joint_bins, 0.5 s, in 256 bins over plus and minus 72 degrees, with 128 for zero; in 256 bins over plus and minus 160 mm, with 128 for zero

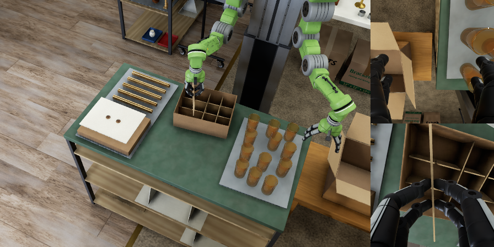R joints 3 -26 81 58 117 151 0, 460 -218 175, 0 0 -100, -42 91 0, 0, tips 19 -7 146, 18 8 146, -18 9 146, -18 -7 146. L joints 30 -4 74 39 54 -140 114, 482 425 177, 0 0 -100, 0 -100 0, 126, tips 18 74 147, 18 -74 147, -18 -74 147, -18 74 147. Torso joints 778. Base. Camera 1588 208 1482, -56 -23 -79, -42 91 3

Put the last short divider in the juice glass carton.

128 131 115 137 132 124 159 0 128 128 128 128 128 128 128 128 128 128 128 128 128 128 128 128 128 128 128 255 128 128 128 128 128 128 128 128 128 128 128 128 128 128 128 128
